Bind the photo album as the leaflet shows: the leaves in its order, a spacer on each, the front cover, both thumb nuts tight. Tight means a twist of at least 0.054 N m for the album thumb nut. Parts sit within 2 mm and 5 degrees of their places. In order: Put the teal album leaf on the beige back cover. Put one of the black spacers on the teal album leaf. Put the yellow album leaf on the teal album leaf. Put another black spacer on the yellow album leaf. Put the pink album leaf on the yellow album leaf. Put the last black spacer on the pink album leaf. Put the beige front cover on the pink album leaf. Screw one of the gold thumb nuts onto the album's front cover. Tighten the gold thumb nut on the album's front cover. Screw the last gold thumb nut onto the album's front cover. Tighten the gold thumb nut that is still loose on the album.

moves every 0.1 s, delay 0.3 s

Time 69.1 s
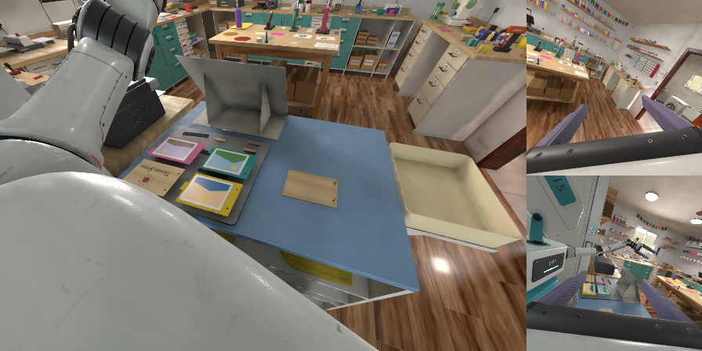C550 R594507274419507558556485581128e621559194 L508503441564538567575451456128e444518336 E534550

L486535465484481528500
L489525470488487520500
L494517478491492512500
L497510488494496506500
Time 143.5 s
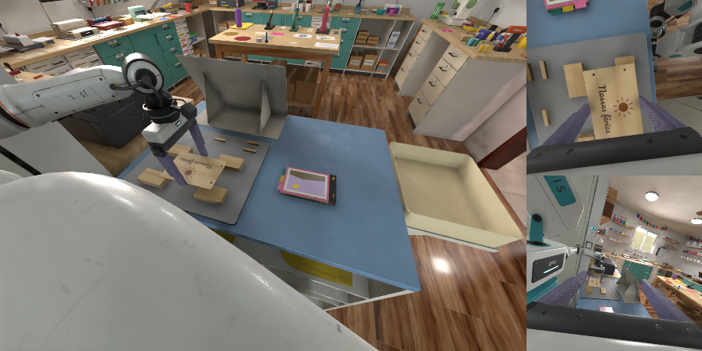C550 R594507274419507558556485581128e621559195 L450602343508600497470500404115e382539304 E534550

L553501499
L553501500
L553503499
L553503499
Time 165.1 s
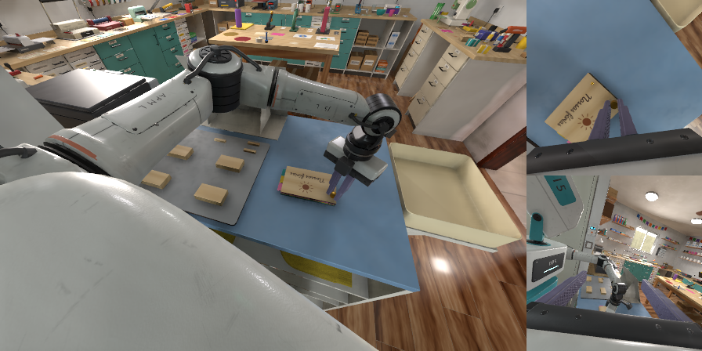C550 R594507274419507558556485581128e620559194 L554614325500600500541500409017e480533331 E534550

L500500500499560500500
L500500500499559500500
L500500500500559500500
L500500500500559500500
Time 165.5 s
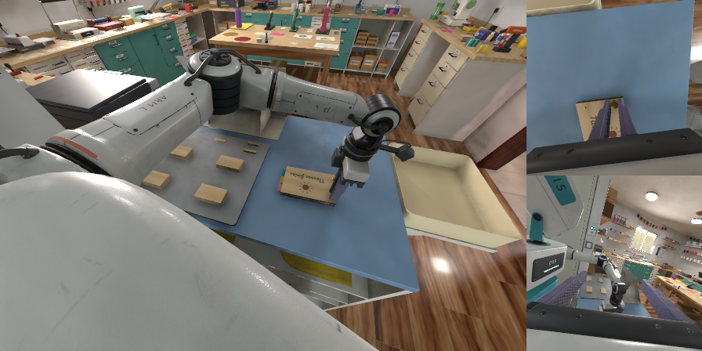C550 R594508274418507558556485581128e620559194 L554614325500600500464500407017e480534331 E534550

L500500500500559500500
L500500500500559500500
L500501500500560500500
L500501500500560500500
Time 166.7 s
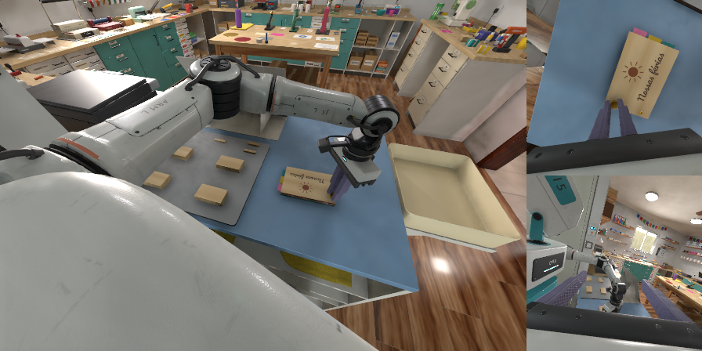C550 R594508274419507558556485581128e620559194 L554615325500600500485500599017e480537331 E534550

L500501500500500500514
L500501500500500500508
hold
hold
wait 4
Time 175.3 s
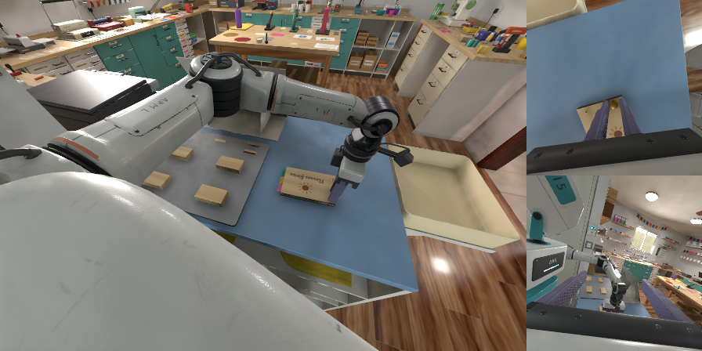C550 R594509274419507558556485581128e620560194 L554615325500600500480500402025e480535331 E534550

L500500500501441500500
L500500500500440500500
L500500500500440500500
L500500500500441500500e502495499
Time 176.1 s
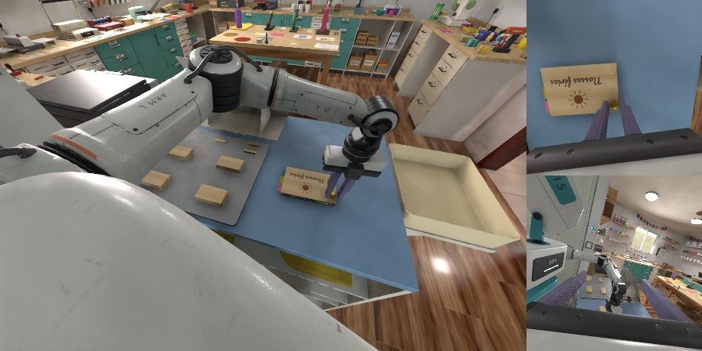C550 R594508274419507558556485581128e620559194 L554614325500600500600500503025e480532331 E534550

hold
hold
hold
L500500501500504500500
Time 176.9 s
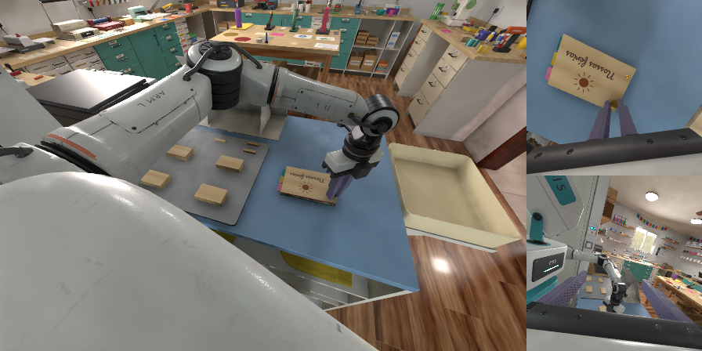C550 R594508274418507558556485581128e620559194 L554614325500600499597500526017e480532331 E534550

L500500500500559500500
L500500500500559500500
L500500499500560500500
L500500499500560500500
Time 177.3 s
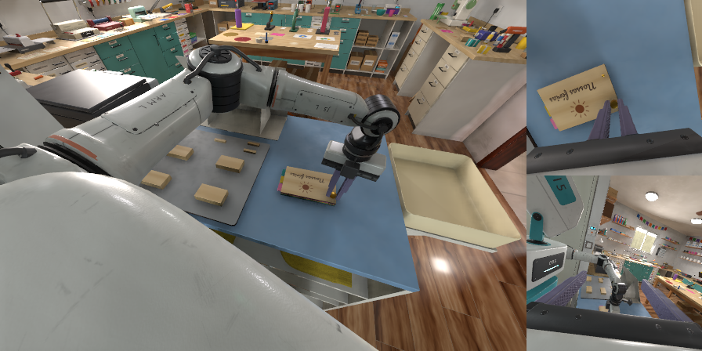C550 R594508274418507558556485581128e620559194 L554614325500600500576500435017e480533331 E534550

L500500500500559500500
L500500500500559500500
L500500500500559500500e500499500
L500500500500559500500
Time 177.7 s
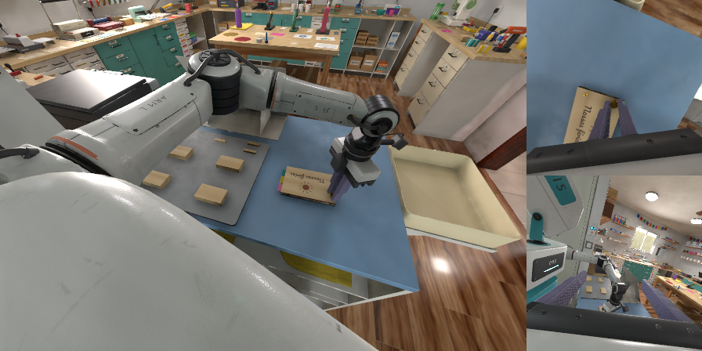C550 R594508274418507558556485581128e620559194 L554614325500600500508500400017e480534331 E534550

L500500500500559500500
L500500500500559500500
L500500500500560500500
L500500500500560500500
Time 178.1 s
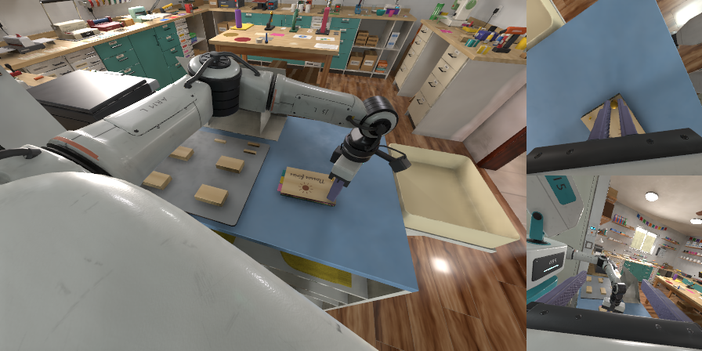C550 R594508274418507558556485581128e620560194 L554615325500600500427500431017e480535331 E534550

L500500500500559500500
L500501500500559500500
L500501500500559500500
L500501500500559500500
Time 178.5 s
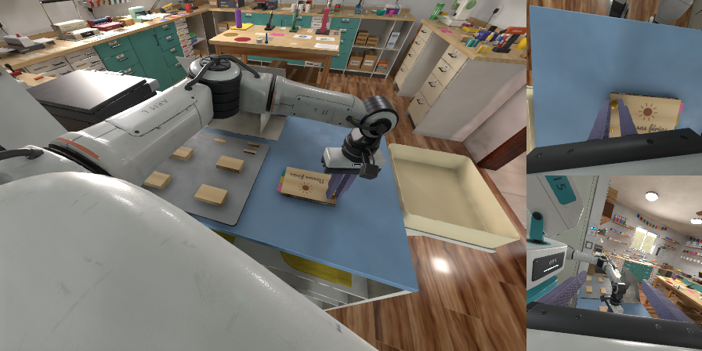C550 R594508274419507558556485581128e620560194 L554615325500600500401500515017e480536331 E534550

L500501500500559500500
L500501500500555500500
L500501500500535500500
hold
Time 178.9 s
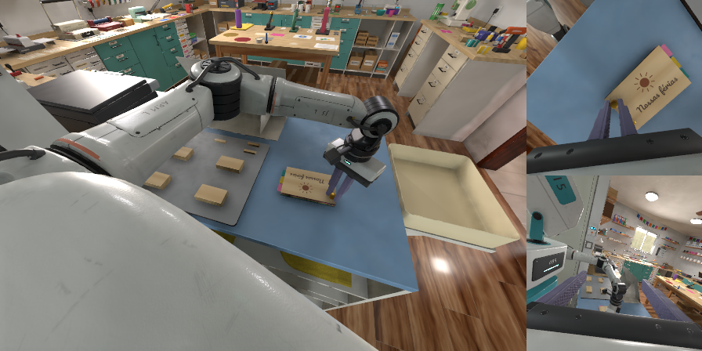C550 R594508274419507558556485581128e620560194 L554615325500600500449500586017e480537331 E534550

L499500501500502500500
hold
hold
L500501500500499500514
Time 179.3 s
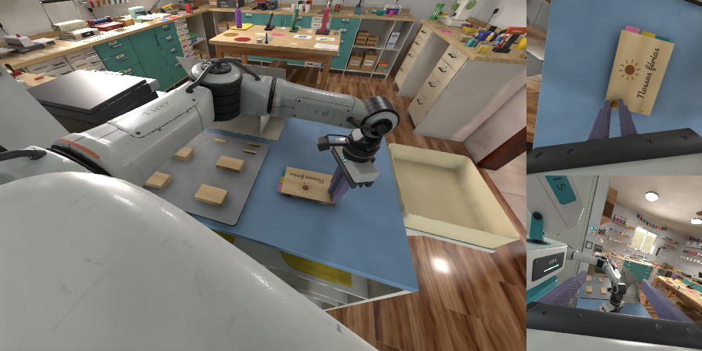C550 R594508274419507558556485581128e620560194 L554615325500600500490500599017e480538331 E534550

L500501500500500500508
L500500500500500500500
hold
hold
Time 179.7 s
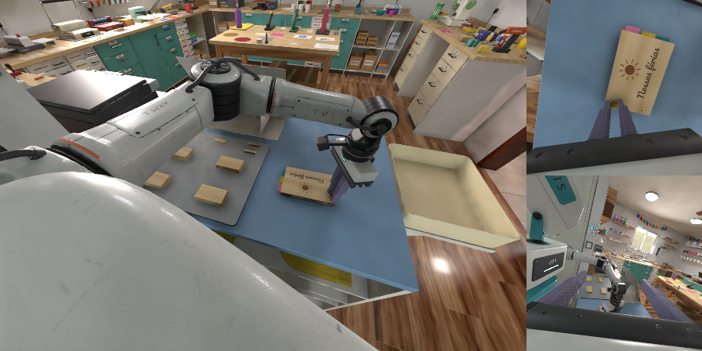C550 R594508274419507558556485581128e620560194 L554615325500600500489500599027e480538331 E534550

hold
L500500500500496500500
L500500500500477500500
L500500500500456500500e501496500
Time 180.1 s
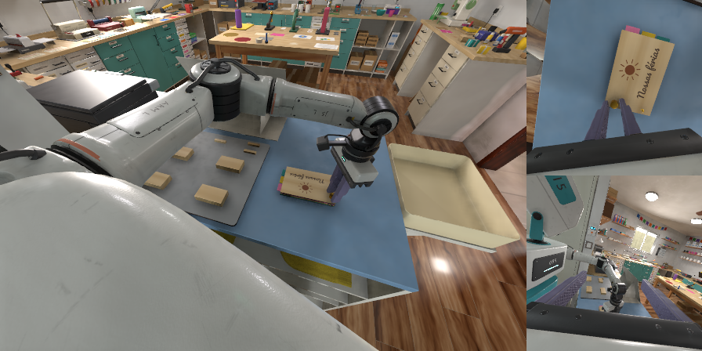C550 R594508274418507558556485581128e620560194 L554615325500600500489500599025e480538331 E534550

L500500500500446500500
L501499500500445500500
L500500500500445500500
L500500500500444500500
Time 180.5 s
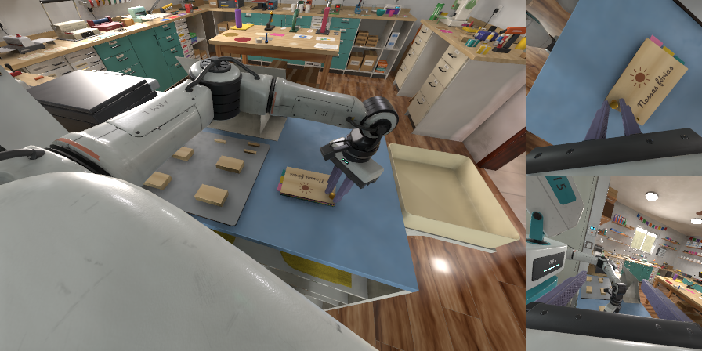C550 R594509274418507558556485581128e620560194 L554615325500600500438500579025e480537331 E534550

L500500500500444500500
L500499500500445500500
L500500500500445500500
Re501500500 L500500500500445500500e500496500
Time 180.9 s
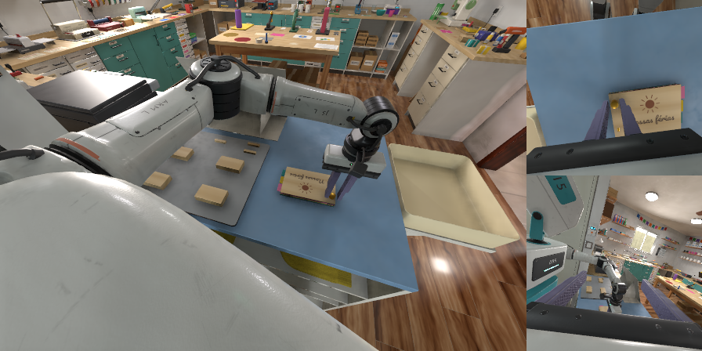C550 R594509274418507558556485581128e620560194 L554615325500600500401500517025e480537331 E534550

L500500500500445500500
L500499500500444500500
L500500500500444500500
L500500500500445500500
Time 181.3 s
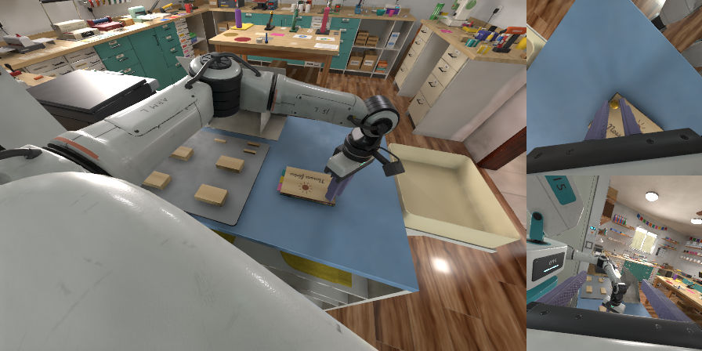C550 R594508274418507557556485581128e620559194 L554614325500600500428500430025e480535331 E534550

L500500500500445500500
L500500500500445500500
L500500500500444500500
L500500500501444500500e502493499
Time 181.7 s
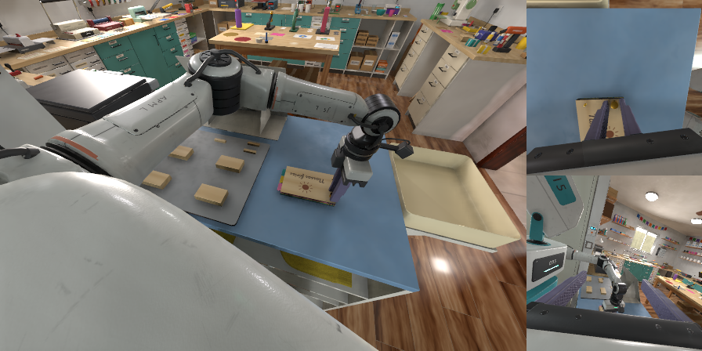C550 R594508274418507558556485581128e620559194 L554614325500600500494500400025e480534331 E534550

L500500500501445500500
L500500499500445500500
L500500500500444500500
L500500501500444500500
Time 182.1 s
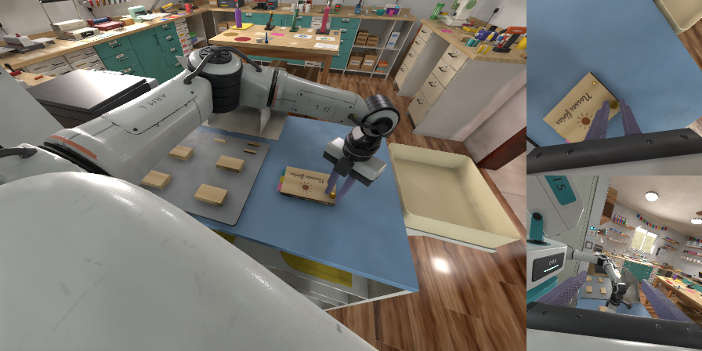C550 R594508274418507558556485581128e620559194 L554614325500600500577500436025e480533331 E534550

L500500500500445500500
L500500500500445500500
L500500500500445500500
L500500500500448500485
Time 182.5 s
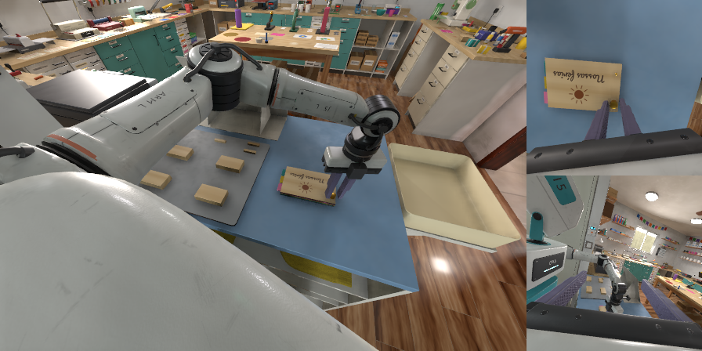C550 R594508274418507558556485581128e620559194 L554614325500600500599500515025e480532330 E534550

L500500500500468500500
L500500500500489500500
hold
hold
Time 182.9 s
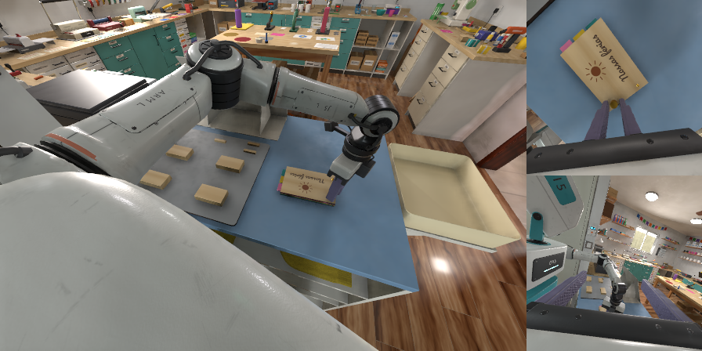C550 R594508274419507558556485581128e620559194 L554615325500600500568500573025e480531330 E534550

hold
hold
L500500500500500500493
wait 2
L500500500500523500500
L500500500500547500500
L500500500500555500500
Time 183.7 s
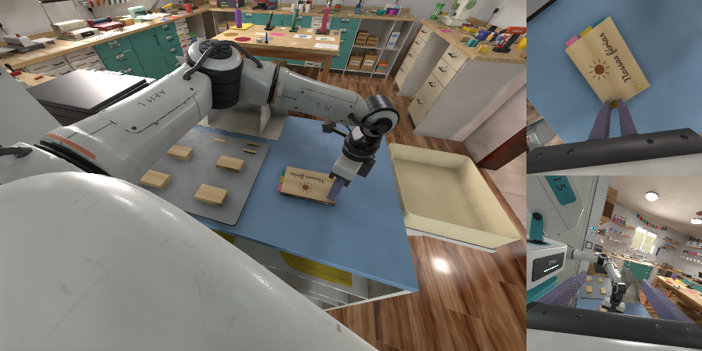C550 R594508274419507558556485581128e620559194 L554615325500600500565500576017e480531330 E534550

L500501500500555500500
L500501500500555500500
L500501500500555500500
L500501500500556500500
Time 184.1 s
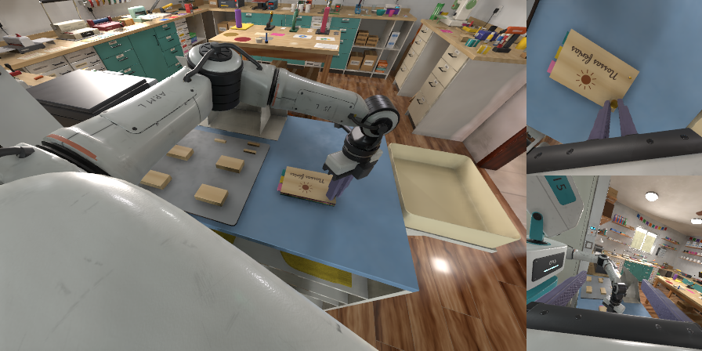C550 R594508274418507558556485581128e620559194 L554615325500600500595500530017e480532330 E534550

L500501500500556500500
L501502500500555500500e500501500
Re500501502 L501502500500555500500
L501502500500556500500e499502500
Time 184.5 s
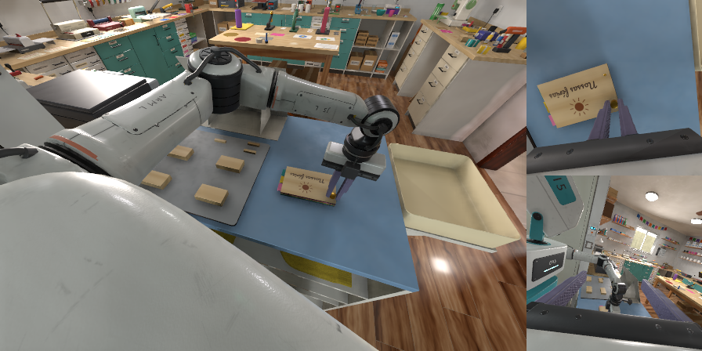C550 R594508274418507558556485581128e621559194 L554615325500600500586500449017e480534331 E534550

L500502500500556500500
L500503500500555500500
L500503499500555500500
L500503499499556500500
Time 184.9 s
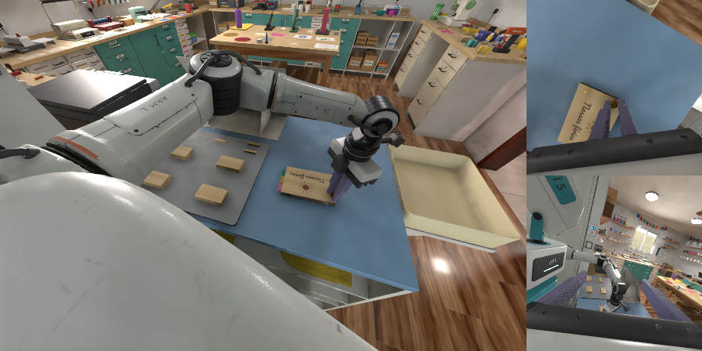C550 R594508274419507558556485581128e620560194 L554615325500600500509500400017e480535331 E534550

L500503499499556500500
L500503499500555500500
L500504499500555501500
L500504499500556501500
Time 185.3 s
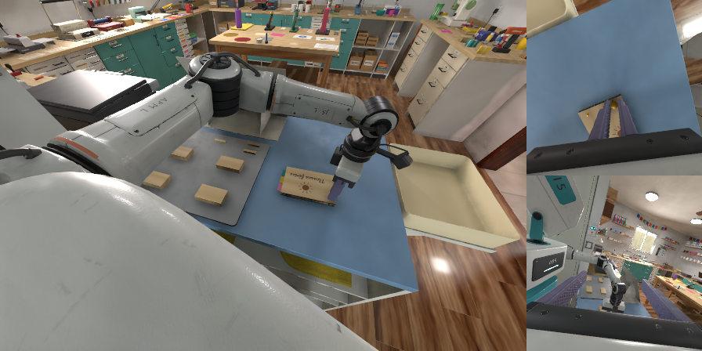C550 R594508274419507558556485581128e620560194 L554615325500600500440500420017e480536331 E534550

L500504499500556500500
L500504499499556500500
L500505499499556501500
L499505499500555501500
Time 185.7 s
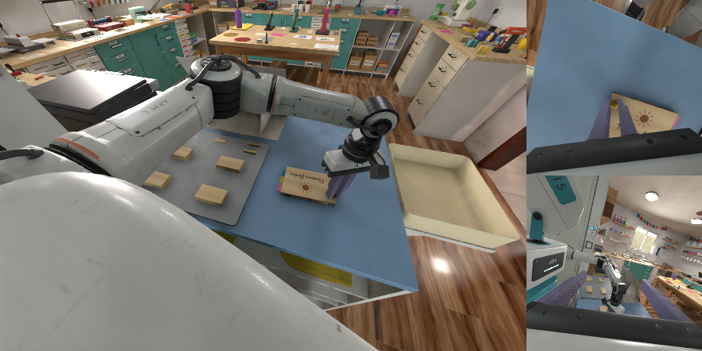C550 R594508274419507558556485581128e620560194 L554615325500600500400500491017e480537331 E534550

L499505499500555500500
L499505499500556500500
L500504499500552500500
L500503500500533501500
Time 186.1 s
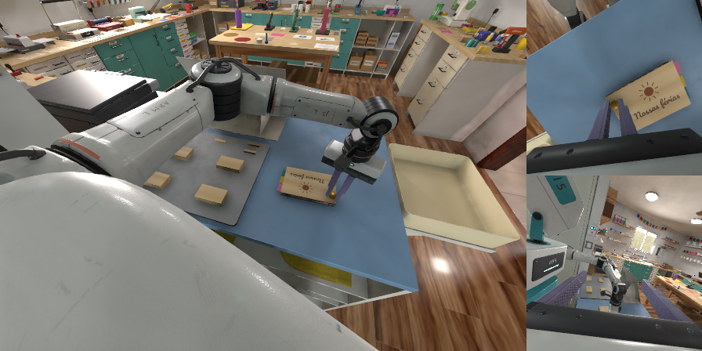C550 R594508274419507558556485581128e620560194 L554615325500600500434500575017e480538331 E534550

hold
L500503500500502500500
hold
L500500500
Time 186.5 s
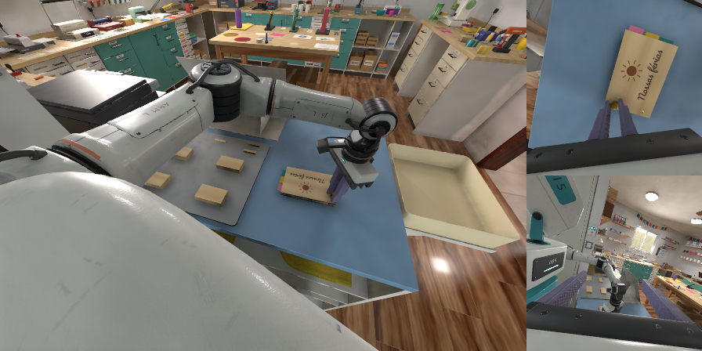C550 R594508274419507558556485581128e620560194 L554616325500600500488500599017e480538331 E534550

hold
hold
hold
L500500500500500500515
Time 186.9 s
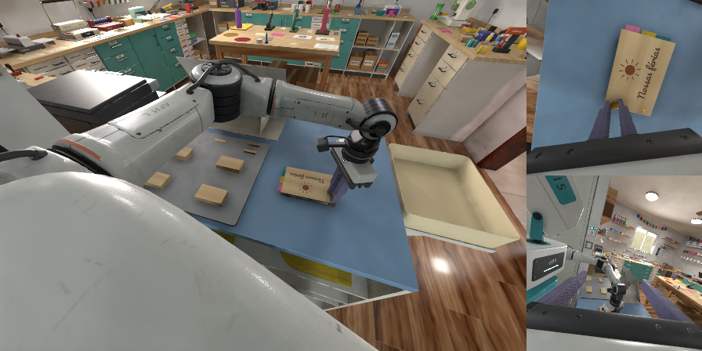C550 R594508274419507558556485581128e620560194 L554616325500600500489500599017e480538331 E534550

hold
hold
hold
hold
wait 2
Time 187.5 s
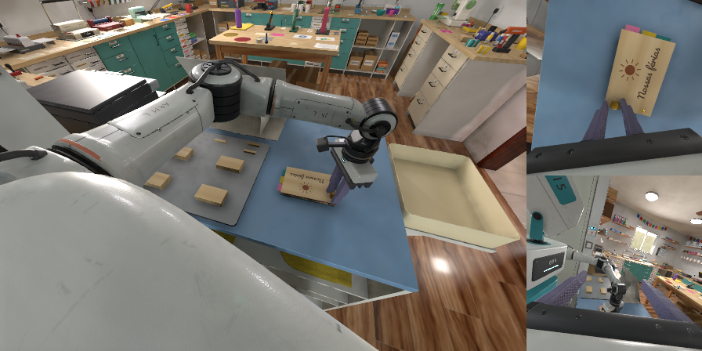C550 R594508274419507558556485581128e620560194 L554616325500600500489500599032e480538331 E534550

hold
L500494500
L498487500500498500504
L490481503500491500500
L479480508500481500500
L466484515500468500500
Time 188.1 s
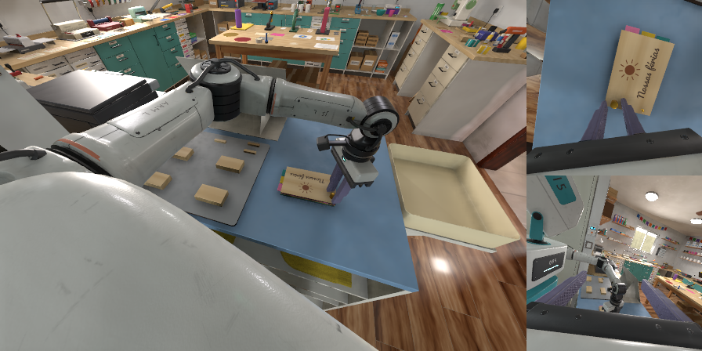C550 R594508274418507558556485581128e620560194 L554614325500600500489500599032e480538331 E534550

L456490519499459500500
L452494520499455500500
L452494520500453501500
L451494520500453501500
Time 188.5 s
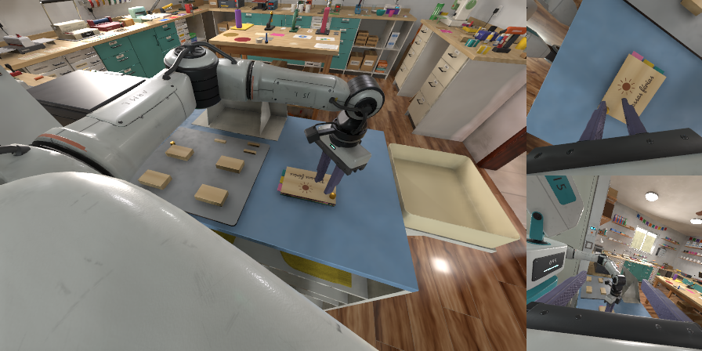C550 R594508274418507558556485581128e620560194 L540606331501600500447500585036e465533336 E534550

L451495520499454501500
L452496521499454500500e454495497
L452497521500453501500
L451497519500453501500
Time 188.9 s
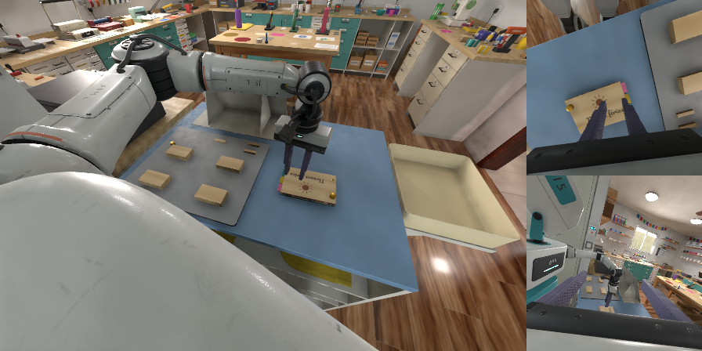C550 R594508274418507558556485581128e620560194 L519604340500600500404500529036e443532338 E534550

L452497520499454500500
L452498521499454500500
L451499520500454501500
L452500520500454501500
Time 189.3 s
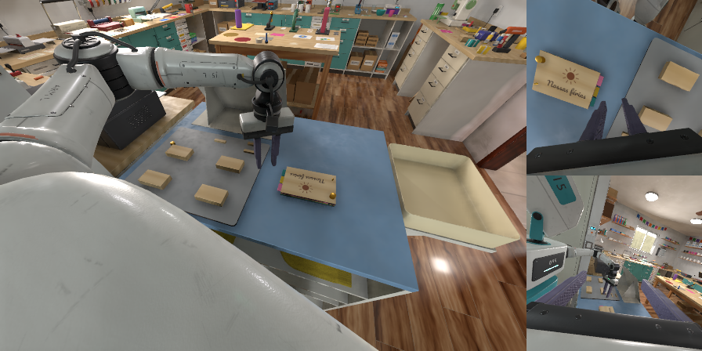C550 R594508274418507558556485581128e620560194 L500603348500600500405501468036e428531336 E534550

L452500520500454501500
L451501521500454501500e472500483
L451501521500454501500
L452502520500454500500
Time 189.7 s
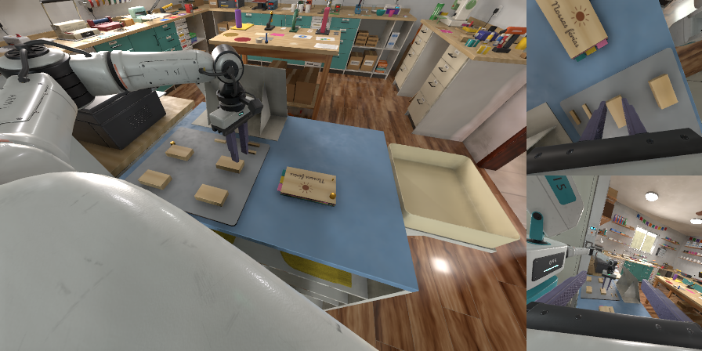C550 R594508274418507558556485581128e620560194 L479602357501600500449500414036e411532330 E534550

L452503520500454500500
L452503521500454501500
L452503520500454501500
L452504520501454501500
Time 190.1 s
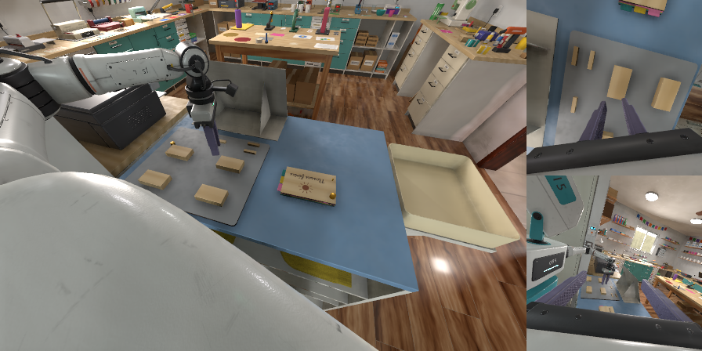C550 R594508274419507558556485581128e620560194 L455603368501600499525499403036e397534320 E534550

L451505520501454501500
L451506521500454501500
L453506521500454500500
L456506519501457501500
